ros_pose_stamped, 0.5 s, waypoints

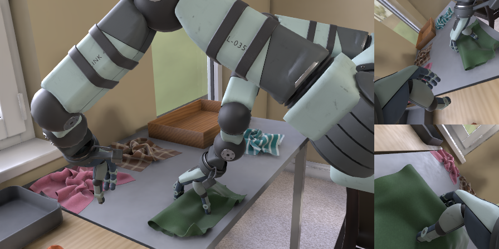R 449 44 751, 1 0 -100, 100 0 1, 78, tips 12 -7 104, 18 83 106, 3 85 105, -10 85 102. L 528 236 862, 0 1 -100, -45 89 1, 39, tips 13 -14 104, 18 -65 105, 3 -66 105, -11 -66 102. Base. Camera 13 657 1223, 55 -77 -33, -82 -57 -4
right_pose: {position: {x: 0.4490, y: 0.0436, z: 0.7514}, orientation: {x: 0.706, y: 0.709, z: 0.003, w: 0.007}}
right_gripper: {position: 0.0783}
right_thumb: {thumb_x: 0.0123, thumb_y: -0.0066, thumb_z: 0.1041}
right_index: {index_x: 0.0175, index_y: 0.0833, index_z: 0.1056}
right_middle: {middle_x: 0.0031, middle_y: 0.0854, middle_z: 0.1052}
right_ring: {ring_x: -0.0105, ring_y: 0.0845, ring_z: 0.1025}
left_pose: {position: {x: 0.5275, y: 0.2364, z: 0.8615}, orientation: {x: 0.232, y: -0.973, z: -0.005, w: 0.001}}
left_gripper: {position: 0.0394}
left_thumb: {thumb_x: 0.0129, thumb_y: -0.0137, thumb_z: 0.1041}
left_index: {index_x: 0.0178, index_y: -0.0655, index_z: 0.1049}
left_middle: {middle_x: 0.0033, middle_y: -0.0659, middle_z: 0.1051}
left_ring: {ring_x: -0.0107, ring_y: -0.0660, ring_z: 0.1021}
base: {forward: 0.0000, left: 0.0000, turn_left: 0.000}

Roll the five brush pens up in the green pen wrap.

right_pose: {position: {x: 0.4451, y: 0.0430, z: 0.7507}, orientation: {x: 0.705, y: 0.709, z: 0.004, w: 0.008}}
right_gripper: {position: 0.0417}
right_thumb: {thumb_x: 0.0129, thumb_y: 0.0204, thumb_z: 0.1051}
right_index: {index_x: 0.0176, index_y: 0.0716, index_z: 0.1073}
right_middle: {middle_x: 0.0032, middle_y: 0.0756, middle_z: 0.1052}
right_ring: {ring_x: -0.0104, ring_y: 0.0779, ring_z: 0.1025}
left_pose: {position: {x: 0.5277, y: 0.2365, z: 0.8615}, orientation: {x: 0.233, y: -0.973, z: -0.005, w: 0.001}}
left_gripper: {position: 0.0397}
left_thumb: {thumb_x: 0.0130, thumb_y: -0.0135, thumb_z: 0.1041}
left_index: {index_x: 0.0177, index_y: -0.0648, index_z: 0.1050}
left_middle: {middle_x: 0.0033, middle_y: -0.0656, middle_z: 0.1051}
left_ring: {ring_x: -0.0107, ring_y: -0.0653, ring_z: 0.1021}
base: {forward: 0.0001, left: 0.0000, turn_left: 0.000}
